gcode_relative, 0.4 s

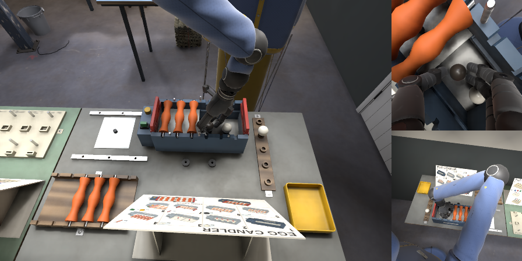R 544 -15 885, 8 -25 -96, -89 43 -19, 42, tips 0 -33 176, 15 31 178, -15 32 178. Base. Camera 1013 112 1570, -52 -20 -83, -34 94 -2

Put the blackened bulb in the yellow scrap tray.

G91 G1 X-0.1 Y-0.4 Z-2.8 A0.0 B0.0 C0.0 S35.1
M100 (thumb) 0.0 5.3 -0.1
M100 (index) 0.0 -3.4 0.1
M100 (middle) 0.0 -4.3 -0.2
